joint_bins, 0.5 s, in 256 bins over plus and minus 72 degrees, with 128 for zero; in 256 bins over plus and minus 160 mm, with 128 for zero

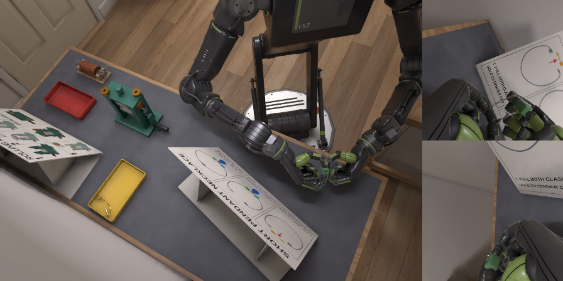R joints 23 37 -32 110 61 -40 104, 505 -50 986, 14 99 -1, 79 -12 -61, 8, tips 18 30 106, 18 63 108, 7 44 68, -10 42 58, -22 41 53. L joints 24 23 -41 98 67 -31 73, 487 -55 943, -7 -100 -3, -92 5 39, 0, tips 17 -39 105, 19 -51 108, 7 -45 62, -10 -42 56, -22 -41 51. Torso joints 446. Base. Camera 778 -302 1871, -43 -7 -90, 10 99 -12

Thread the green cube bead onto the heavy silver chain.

128 128 128 128 128 128 128 48 128 125 128 127 130 128 127 127 132 128 128 131 128 127 129 128 128 128 128 128 128 128 0 128 128 128 128 128 128 128 128 128 128 128 128 128 128 128 128 128 128 128
